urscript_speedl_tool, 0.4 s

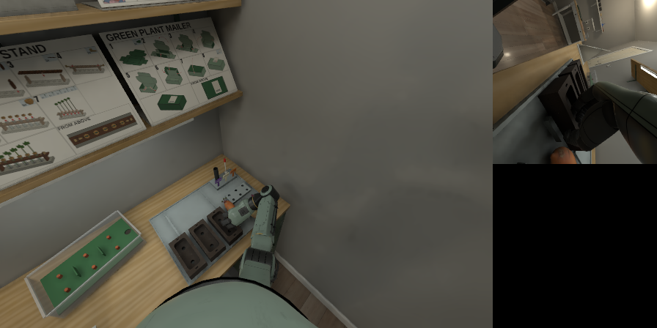R -83 882 474, -49 81 33, -70 -13 -70, 25, tips 20 34 149, 31 78 150, 8 78 150, -13 49 80. Base. Camera 933, 0 71 70, 100 0 0

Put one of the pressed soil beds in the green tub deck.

speedl(in_tool([0.000, 0.000, 0.000, 0.00, 0.00, 0.00]), a=5)
rq_move(215)
set_thumb([0.000, 0.012, 0.000])
set_index([0.000, -0.011, -0.001])
set_middle([0.000, -0.011, 0.001])
set_ring([0.000, 0.000, 0.000])
set_base([0.000, 0.000, 0.000])
